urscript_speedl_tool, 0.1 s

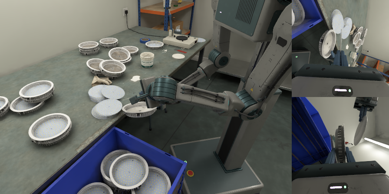R 20 615 758, -60 -19 -78, -11 -94 32, 31. L -17 439 617, -35 60 72, -26 -80 54, 1. Camera 1412, 0 59 81, 100 1 0

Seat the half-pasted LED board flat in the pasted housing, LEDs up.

speedl(in_tool([0.004, -0.013, 0.065, 0.07, 0.17, 0.02]), a=5) # right
rq_move(255) # right
speedl(in_tool([0.000, 0.000, 0.000, 0.00, 0.00, 0.00]), a=5) # left
rq_move(254) # left
